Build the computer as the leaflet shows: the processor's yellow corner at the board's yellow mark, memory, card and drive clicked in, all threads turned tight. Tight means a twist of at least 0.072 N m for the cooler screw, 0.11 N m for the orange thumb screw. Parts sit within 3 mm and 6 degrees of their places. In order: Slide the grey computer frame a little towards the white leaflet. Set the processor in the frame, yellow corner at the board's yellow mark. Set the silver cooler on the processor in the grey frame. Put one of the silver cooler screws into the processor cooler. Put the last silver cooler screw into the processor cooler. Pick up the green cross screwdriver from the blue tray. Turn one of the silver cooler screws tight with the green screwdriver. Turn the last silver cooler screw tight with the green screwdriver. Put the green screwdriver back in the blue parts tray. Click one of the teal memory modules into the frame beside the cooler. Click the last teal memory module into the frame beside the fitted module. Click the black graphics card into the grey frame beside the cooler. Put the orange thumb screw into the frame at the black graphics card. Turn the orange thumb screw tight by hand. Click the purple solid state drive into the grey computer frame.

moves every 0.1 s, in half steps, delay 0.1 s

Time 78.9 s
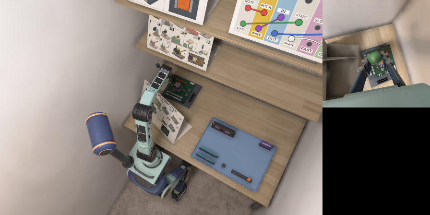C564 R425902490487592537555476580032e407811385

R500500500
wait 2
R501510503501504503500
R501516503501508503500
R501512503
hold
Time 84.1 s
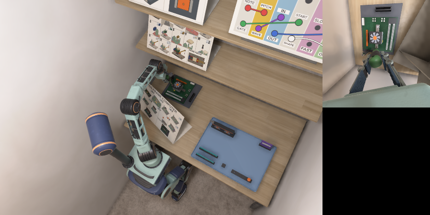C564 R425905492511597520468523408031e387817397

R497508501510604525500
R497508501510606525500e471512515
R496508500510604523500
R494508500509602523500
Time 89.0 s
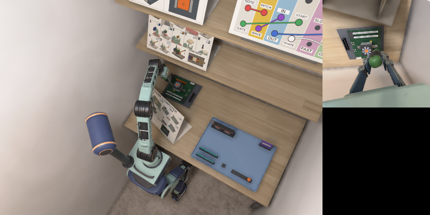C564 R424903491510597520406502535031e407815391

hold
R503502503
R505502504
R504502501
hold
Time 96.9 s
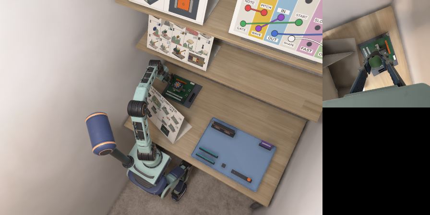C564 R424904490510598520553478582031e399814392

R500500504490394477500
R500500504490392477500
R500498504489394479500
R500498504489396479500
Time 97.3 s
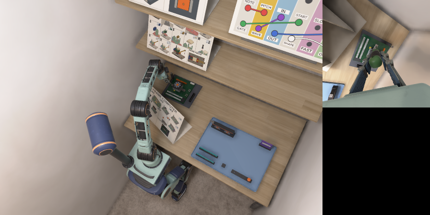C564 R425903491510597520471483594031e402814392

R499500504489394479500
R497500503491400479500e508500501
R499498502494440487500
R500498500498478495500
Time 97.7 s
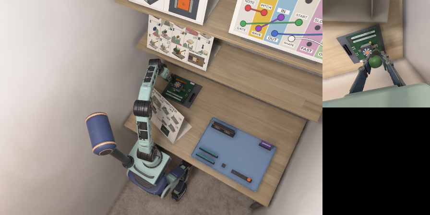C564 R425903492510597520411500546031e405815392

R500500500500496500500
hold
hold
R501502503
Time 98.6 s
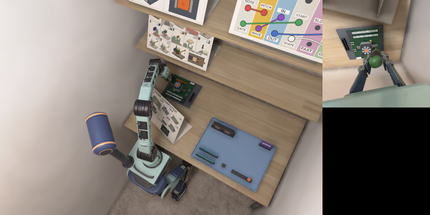C564 R425904492510597520407502538031e406815393

hold
R502504501
R501510503
R501512503
R501508503
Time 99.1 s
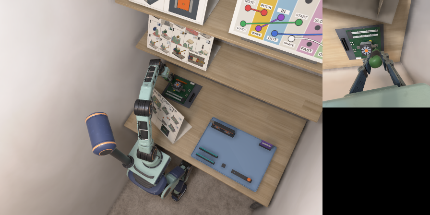C564 R425905493510597520407502538031e406815393

hold
hold
hold
R501506503
R500504504
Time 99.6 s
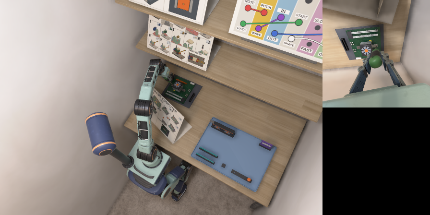C564 R425905493510597520407502538031e406816394

R499504504
R497506501
R496506499
R499506497
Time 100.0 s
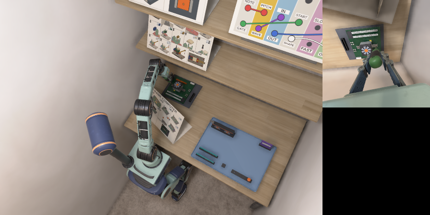C564 R425905493511597520407502538031e406816394

R501504496
R503504497
R504504501
R503502503
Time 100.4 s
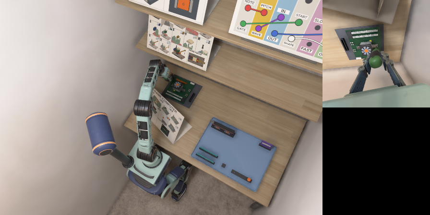C564 R425905492510597521407501537031e406815393

R501504503
hold
R499506502
hold
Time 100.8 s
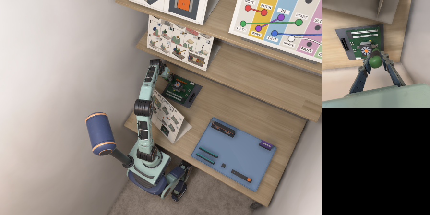C564 R425905493510597520407501538031e406816394

hold
hold
R499498497
R497492492
R495486490
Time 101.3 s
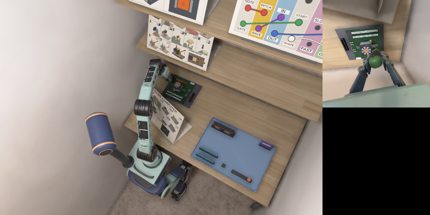C564 R425905493510597520407502538031e406815393

R495480490
R495478490
hold
hold
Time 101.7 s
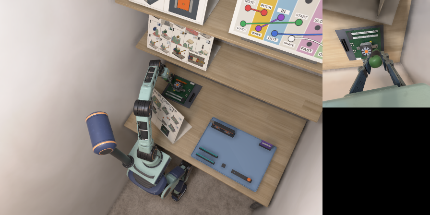C564 R425905491510597520407501537031e406814392

hold
hold
hold
hold
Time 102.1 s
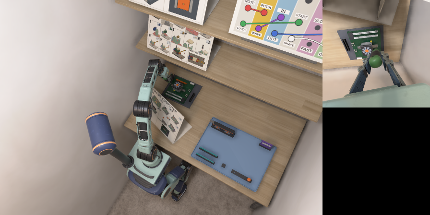C564 R424903491510597520407502538031e405814391

hold
hold
R502502505
R505506508
R503506508
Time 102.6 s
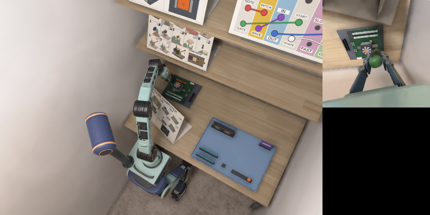C564 R425903491510597520407502538031e406814392

hold
hold
hold
R500504500
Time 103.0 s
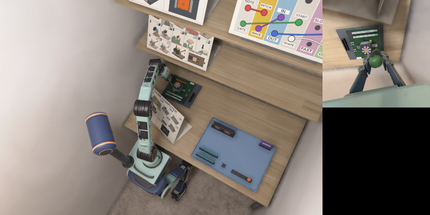C564 R425904492510597520407502538031e406815393

R502508501
R502510501
R501506503
R501506503
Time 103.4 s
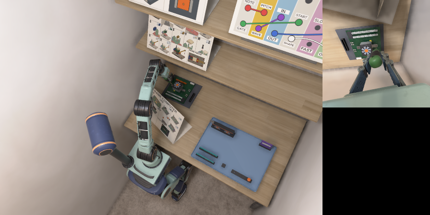C564 R425905492510597520407501538031e406815393

hold
hold
R501504503
hold
R499504502
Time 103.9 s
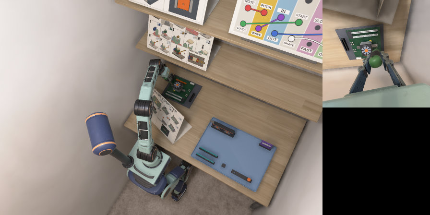C564 R425905493510597520407502538031e406815393

R497504501
R496504499
R499504497
R501504496
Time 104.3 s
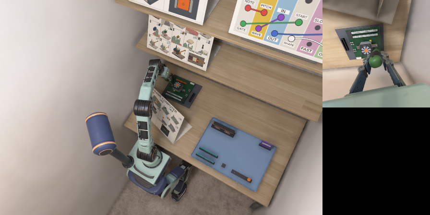C564 R425905492510597521407502538031e406815393

R503504497
R504502500
R504502501
R501504503
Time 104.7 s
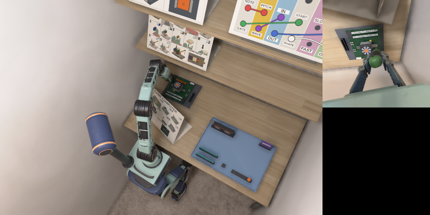C564 R425905492510597521407501537031e406815393

R497504501
hold
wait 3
R497500501
hold
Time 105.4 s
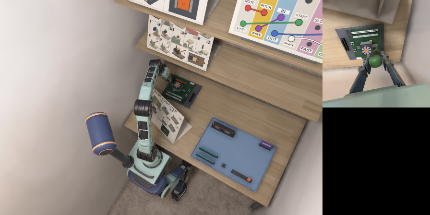C564 R425906492511597520407502538031e406815393

hold
hold
R497502501
R499504502
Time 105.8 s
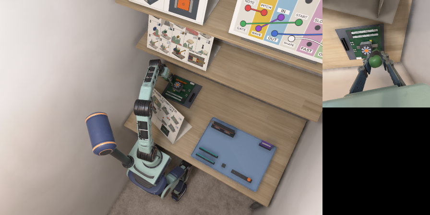C564 R425906493511597520407502538031e406815393

R500504500
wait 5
R501500498
hold
hold
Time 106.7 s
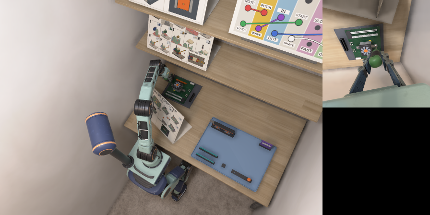C564 R425906493510597521407501538031e406815393

R498492493
R496482488
R494478487
R497480492
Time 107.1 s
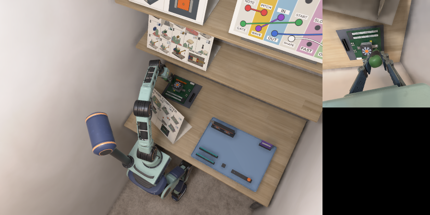C564 R424904491510597521407502538031e406815392

R498488495
hold
hold
hold
hold
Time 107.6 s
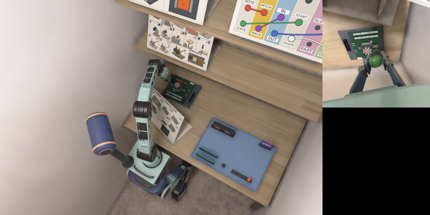C564 R424902490510597520407502538031e405814390

hold
R499500502
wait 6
R499500502499490497500
R499502504498482495500
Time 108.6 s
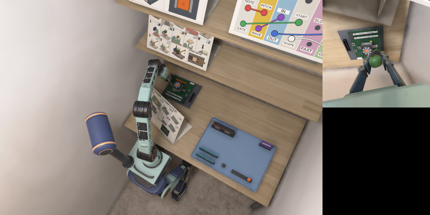C564 R424902490510597520407502537031e405814391

R500502504498478495500
R501504503498476495500
R501504503498476495500e528506500
R501504503498476495500e551510500
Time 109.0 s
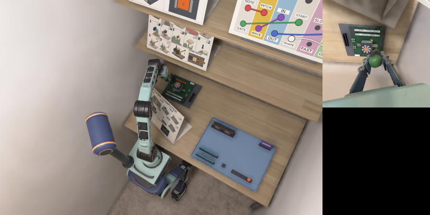C564 R424903491510597520402506520031e406814391

R503504503498476495500e560514499
R500504504498476495500e559518501
R500502504498478495500e557520502
R501502503497482497500e550520504
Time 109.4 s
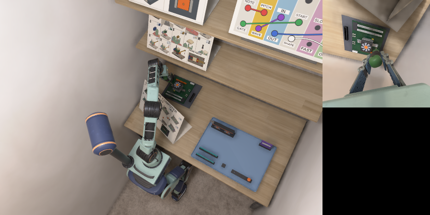C564 R424904492511597520401511501031e418817391

R500502500499488497500
hold
R498498499500500500500
hold
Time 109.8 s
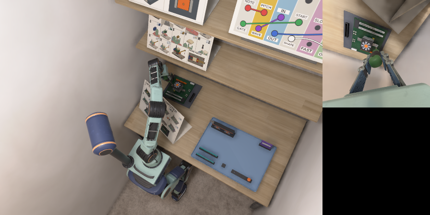C564 R424904492511597520401512494031e424820391

hold
R501504503
R501510503
R501510503
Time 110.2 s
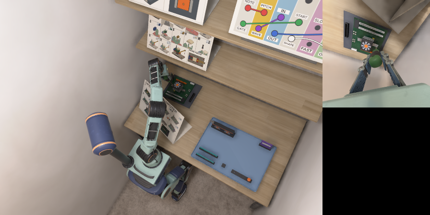C564 R424904493511597520401512495031e424820392

R500508500
R500504500
hold
hold
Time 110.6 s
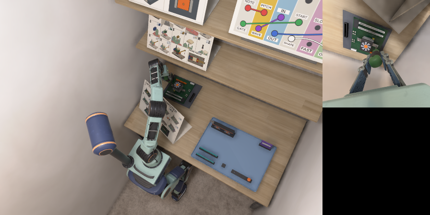C564 R424906493511597520401512495031e425820392

R499502502
R499504502
hold
hold
R500494496
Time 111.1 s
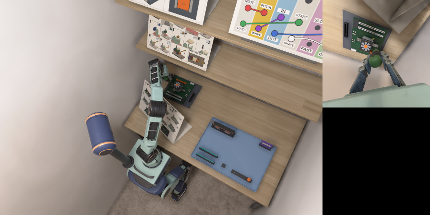C564 R424906493511597520401512495031e425820393

R499486491
R498480489e502494488
R498480489e506496489
hold
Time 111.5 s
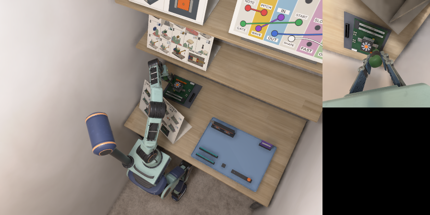C564 R424903491511597520401512495031e425819391

hold
hold
R500498500
hold
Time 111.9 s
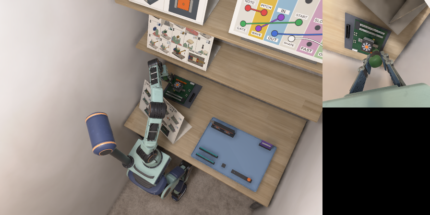C564 R424902491511597520401512495031e425819390

hold
R500500500
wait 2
R500500500501510503500
R500500500503520503500
R500500500502524505500
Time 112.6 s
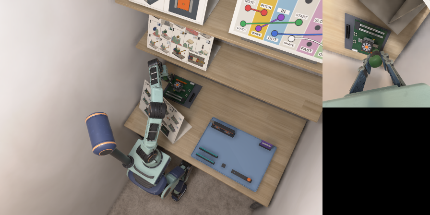C564 R424902491511597520401511498031e425819390

R498502499502524505500
R500504500504526506500
R497502501504526506500
R498500499502526505500
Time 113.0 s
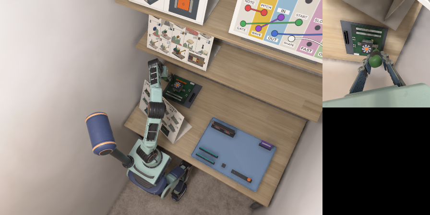C564 R424903491510597520402507517031e424818390

R500500500502526505500
R500500500504526506500
R499502502504526506500
R497502501502526507500
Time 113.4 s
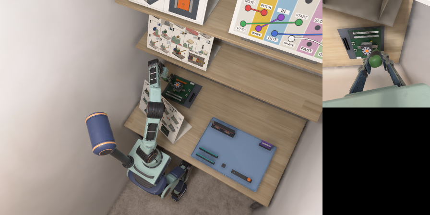C564 R424903491510597521407502536031e422818390

R498500499502526507500
R501500498502526505500
R500502500504526506500
R497502501504524506500
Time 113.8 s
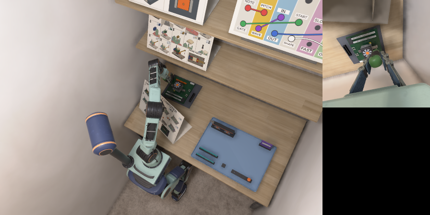C564 R423903491510597520416497554031e421818390

R500502500502524505500
R500500500502524505500
R499500502502522505500
R500500500
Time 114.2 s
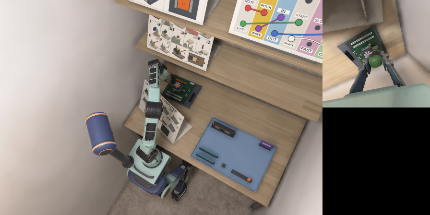C564 R423904491509597521428492569031e420817390

R500500500500504500500
hold
hold
R500504500
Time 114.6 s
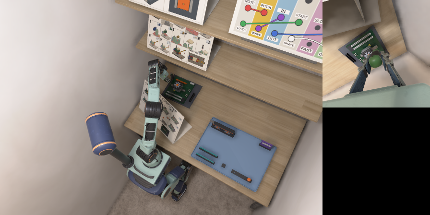C564 R423904491509597520432491573031e420817390

R499508502
R501508503
R501506503
R500504500
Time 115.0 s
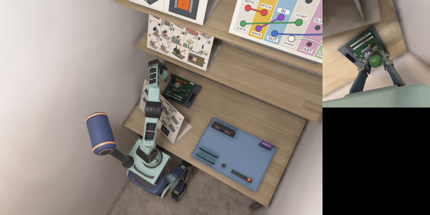C564 R423905491510597521432491573031e420817391

R500504500499500502500
hold
hold
R499504502
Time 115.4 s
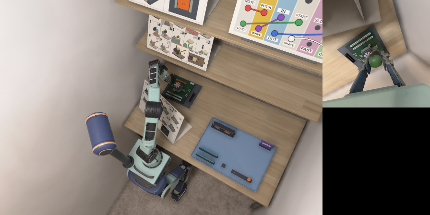C564 R424905491509597521432491573031e420818391

hold
R499504502
R497504501
R496504500
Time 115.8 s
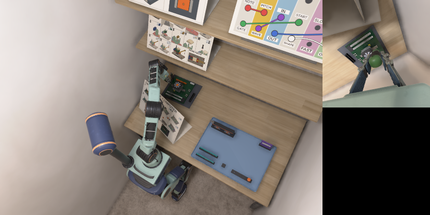C564 R424905491509597520432491573031e420818391

R496504499
R497504497
R501504496
R503504499
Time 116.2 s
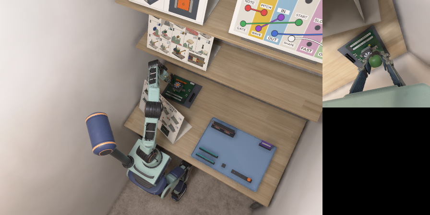C564 R423905491510597521432491573031e420817391

R504504501
hold
R499504502
hold
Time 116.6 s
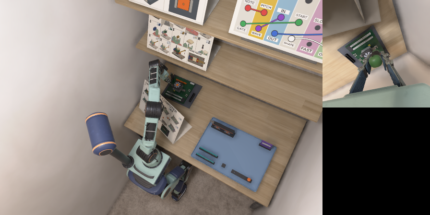C564 R423905491509597521432491573031e420818391

hold
hold
R500506500
R501508503
R501510503
